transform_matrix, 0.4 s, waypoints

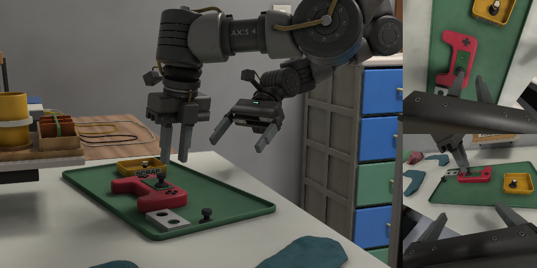R 328 -65 860, 61 58 -54, 69 -73 0, 110. L 474 65 866, 9 -11 -99, -91 -42 -4, 28. Camera 546 1031 1108, -13 -97 -20, -99 13 0
right matrix: 0.391 0.689 0.610 0.328 0.368 -0.725 0.582 -0.065 0.843 -0.003 -0.537 0.860; gripper: 0.110
left matrix: 0.407 -0.908 0.095 0.474 -0.903 -0.416 -0.111 0.065 0.140 -0.040 -0.989 0.866; gripper: 0.028

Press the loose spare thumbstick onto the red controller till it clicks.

right matrix: 0.392 0.688 0.610 0.328 0.368 -0.725 0.582 -0.065 0.843 -0.003 -0.538 0.861
left matrix: 0.413 -0.910 0.015 0.434 -0.910 -0.414 -0.023 0.194 0.027 -0.004 -1.000 0.853
